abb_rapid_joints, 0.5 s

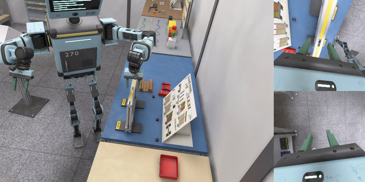R joints 101 73 -68 134 -110 108 72, 407 -386 282, 33 -34 -88, -36 -91 21, 48. L joints 118 41 -94 87 97 -92 17, 547 244 254, 0 -1 -100, -48 -88 0, 56. Torso joints 464. Base. Camera 1479 -177 1043, -70 34 -63, 39 92 6
T_ROB_R: MoveAbsJ [100.9,73.4,-67.6,133.6,-110.1,108.1,72.2], vmax, fine, tool0;
T_ROB_R: g_MoveTo 47.6;
T_ROB_L: MoveAbsJ [118.4,40.5,-93.8,86.6,97.0,-92.2,17.3], vmax, fine, tool0;
T_ROB_L: g_MoveTo 56.5;
Set_torso [463.9];
Set_base [0.0,0.0,0.0];

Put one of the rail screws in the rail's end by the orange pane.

T_ROB_R: MoveAbsJ [112.6,70.6,-67.3,129.5,-101.5,115.1,70.0], vmax, fine, tool0;
T_ROB_L: MoveAbsJ [123.3,46.5,-96.6,92.2,95.4,-98.2,18.1], vmax, fine, tool0;
Set_torso [465.0];
Set_base [0.1,0.1,0.0];
